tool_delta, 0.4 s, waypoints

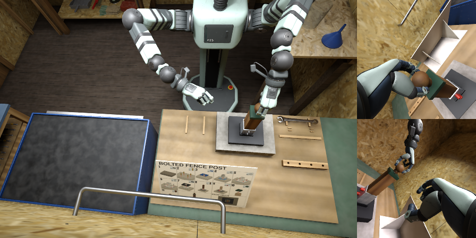R 51 779 395, 50 79 -36, 65 -61 -45, 20, tips 14 17 90, 14 62 92, 5 36 62, -8 34 56. L 265 773 360, -1 100 0, 24 0 97, 36, tips 14 -14 105, 20 -63 105, 5 -63 105, -8 -34 50. Base. Camera 1136, -8 92 39, 100 9 0

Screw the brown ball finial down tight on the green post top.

R500500500500500500499t500500500m500500500r500500499 L499500499499501599486t499489498i500506499m500505499r500498498 B500500500
